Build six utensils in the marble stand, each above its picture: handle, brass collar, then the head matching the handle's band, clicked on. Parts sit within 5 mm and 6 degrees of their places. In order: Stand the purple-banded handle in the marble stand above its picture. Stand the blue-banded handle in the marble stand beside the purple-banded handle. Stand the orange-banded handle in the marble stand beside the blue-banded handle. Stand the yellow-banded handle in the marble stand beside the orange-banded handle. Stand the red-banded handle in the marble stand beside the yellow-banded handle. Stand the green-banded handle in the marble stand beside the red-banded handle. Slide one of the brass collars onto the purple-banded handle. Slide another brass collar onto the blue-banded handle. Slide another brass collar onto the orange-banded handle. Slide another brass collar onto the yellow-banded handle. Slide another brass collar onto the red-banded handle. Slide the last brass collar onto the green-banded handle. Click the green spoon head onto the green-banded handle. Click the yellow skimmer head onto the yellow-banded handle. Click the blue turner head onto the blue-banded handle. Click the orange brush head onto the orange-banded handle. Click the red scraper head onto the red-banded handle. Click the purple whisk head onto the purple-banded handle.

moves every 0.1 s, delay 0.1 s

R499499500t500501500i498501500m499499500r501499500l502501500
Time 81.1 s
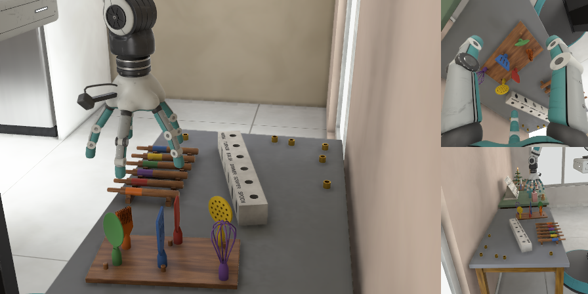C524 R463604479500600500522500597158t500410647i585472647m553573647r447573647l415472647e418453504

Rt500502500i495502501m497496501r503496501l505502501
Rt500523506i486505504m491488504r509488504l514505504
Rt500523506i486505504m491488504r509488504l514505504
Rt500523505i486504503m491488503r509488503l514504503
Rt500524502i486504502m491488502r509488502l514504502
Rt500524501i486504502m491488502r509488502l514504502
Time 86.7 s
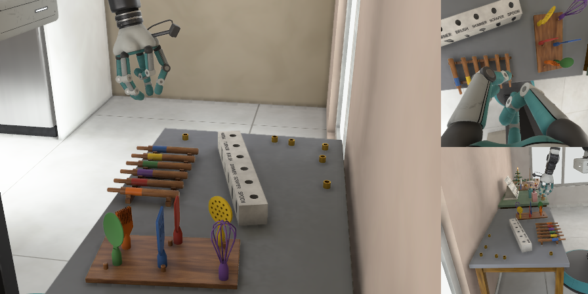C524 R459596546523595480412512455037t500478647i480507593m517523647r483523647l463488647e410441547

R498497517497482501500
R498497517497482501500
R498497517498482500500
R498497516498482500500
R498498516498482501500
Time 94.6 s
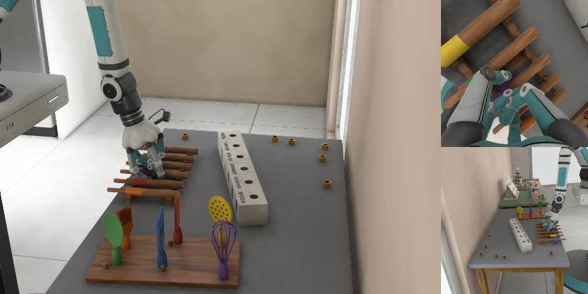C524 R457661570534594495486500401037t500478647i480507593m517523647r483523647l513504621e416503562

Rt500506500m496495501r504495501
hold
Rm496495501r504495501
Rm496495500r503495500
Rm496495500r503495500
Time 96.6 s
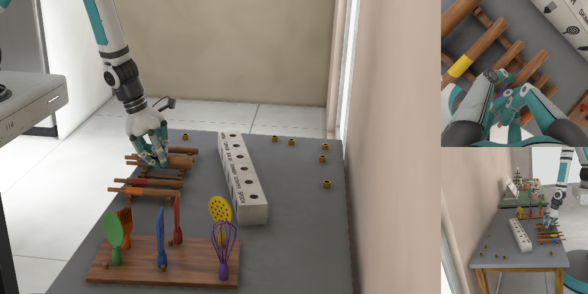C524 R461653574537593494474504404016t500482644i480507593m510513651r492512650l513504621e409498560

R508492508506516493500t500510495
R508492508507516493500
R508492507507516493500
R508493508507516494500t500509495
R508493508507516493500t500511494
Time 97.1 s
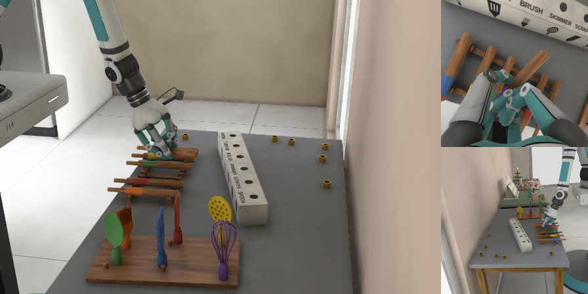C524 R466649578546588492447520418015t500484643i480507593m510513651r492512650l513505621e407498563

R508493508507516493500t500513493
R508493508508515493500t500515491
R508493507509515493500t500515492
R507493507509515493500t500511494
R508493508509515493500
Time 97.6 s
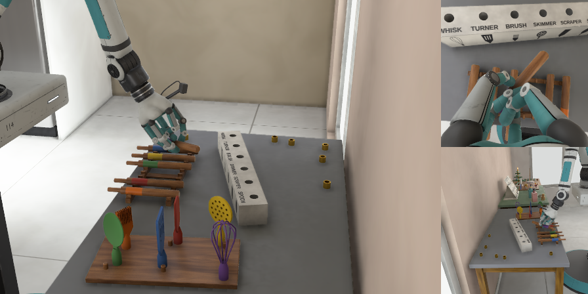C524 R471645583554584490429539442015t500489641i480507593m510516652r491515651l513504621e406499566

R508493508509515493500
R508493508509514493500
R508494508509514493500
R508493508510514492500
R508493508510514492500
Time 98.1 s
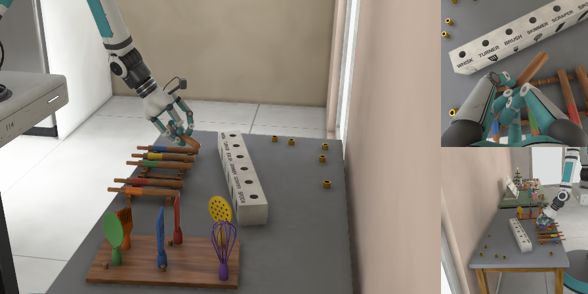C524 R476642588561578487422556472016t500490642i480507593m510517652r491516651l513504621e406500569

R508494508511514493500
R508494508511513493500
R509493508511513492500
R508493507511513492500
R508493508511512493500
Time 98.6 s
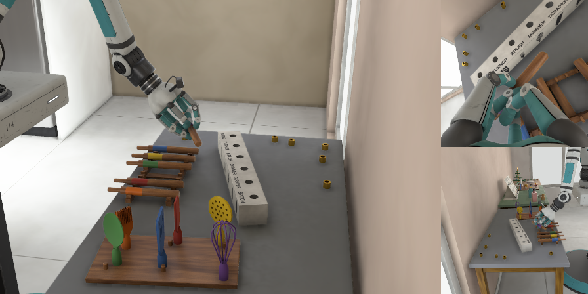C524 R482638593568572486428569505016t500490642i480507593m510517652r491516651l513504621e406501572

R508494508511512493500
R508494508512513492500
R509494508512512492500
R509494508512511492500
R508494508513511492500
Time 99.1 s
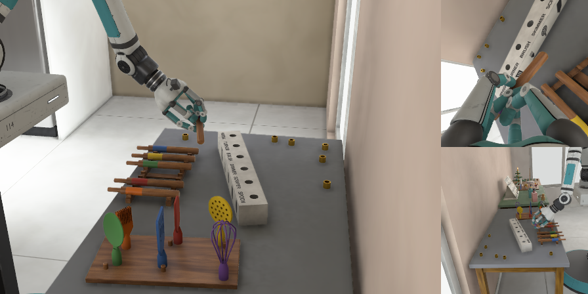C524 R487635597574565484443574537016t500490642i480507593m510517652r491516651l513504621e407504575

R508494508513512493500
R508494508513511493500
R509494508513511492500
R509494508513511492500
R509494508513510492500
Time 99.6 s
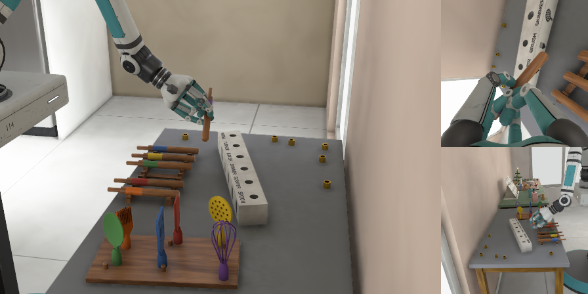C524 R492632602579558483465567565016t500490642i480507593m510517652r491516651l513504621e408506578

R508495509514510492500
R508495509514510492500
R509495509514510492500
R509495508514509492500
R509496508514509492500
